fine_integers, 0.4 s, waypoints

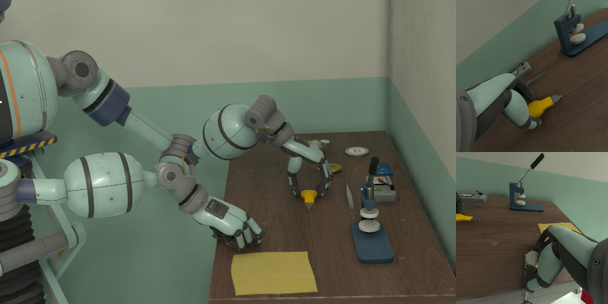R 578 279 0, -14 38 -91, 94 33 -1, 26, tips 17 18 107, 16 76 108, 6 44 74, -10 40 65. L 532 541 15, 3 -2 -100, -71 -70 -1, 36, tips 15 -20 125, 21 -71 125, 4 -70 125, -12 -71 122. Camera 1538 -554 680, -71 61 -35, 66 75 -6
57772,27855,-32,-16044,-22627,-3346,2631,1655,1847,10653,1630,7599,10751,602,4356,7377,-993,4035,6525,53247,54075,1491,28957,-12056,529,3604,1475,-1972,12452,2108,-7117,12542,416,-7034,12520,-1226,-7108,12156

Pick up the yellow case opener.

57780,27880,-50,-16042,-22625,-3339,1131,1652,2593,10471,1741,6840,10544,603,4359,6979,-992,4053,6216,53264,54097,1410,28967,-12056,526,1835,1633,-3689,12014,2062,-6128,12300,408,-6499,12354,-1226,-6454,12156
